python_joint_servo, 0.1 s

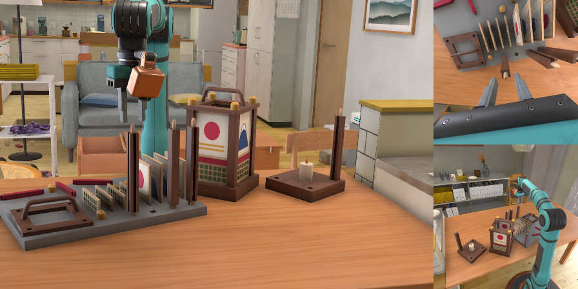R joints 26 4 89 0 87 -32, 633 -284 274, 0 0 -100, -10 100 0, 36. Camera 1846 -696 519, -86 45 -24, 46 89 3
arm.servo_j([0.461, 0.069, 1.548, 0.000, 1.524, -0.559])
arm.gripper.move(0.036)

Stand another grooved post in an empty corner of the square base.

arm.servo_j([0.462, 0.066, 1.595, 0.001, 1.473, -0.543])
